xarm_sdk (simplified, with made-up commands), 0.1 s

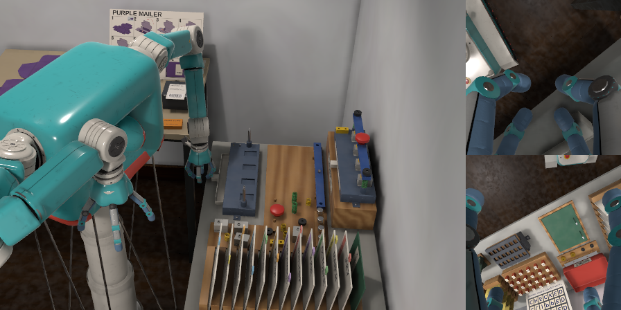R 281 -248 502, 0 0 -100, 78 63 0, 126, tips 0 -73 123, 72 0 123, 0 72 123, -72 0 123. L 69 467 5, 1 0 -100, -38 92 0, 36, tips 0 24 123, 25 0 123, 0 -25 123, -24 0 123. Base. Camera 896 -935 1388, -35 70 -62, 89 45 1
right.set_servo_cartesian([281.5, -247.7, 501.5, 179.7, 0.0, 128.7])
right.set_gripper_position(850)
right.move_thumb(0.0, -72.5, 123.2)
right.move_index(72.4, 0.0, 123.3)
right.move_middle(0.0, 72.4, 123.3)
right.move_ring(-72.4, 0.0, 123.3)
left.set_servo_cartesian([69.1, 467.0, 5.0, -179.9, 0.6, -157.5])
left.set_gripper_position(240)
left.move_thumb(0.0, 24.3, 123.4)
left.move_index(24.8, 0.0, 123.3)
left.move_middle(0.0, -24.8, 123.1)
left.move_ring(-24.0, 0.0, 122.7)
base.move(0.0, 0.0, 0.0)

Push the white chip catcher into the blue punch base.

right.set_servo_cartesian([281.6, -247.6, 501.5, 179.7, 0.0, 128.7])
left.set_servo_cartesian([85.8, 474.4, 6.0, -179.9, 0.6, -157.5])
left.set_gripper_position(239)
left.move_index(24.9, 0.0, 123.3)
left.move_middle(0.0, -24.9, 123.0)
left.move_ring(-24.5, 0.0, 123.6)
base.move(-0.1, 0.0, 0.0)
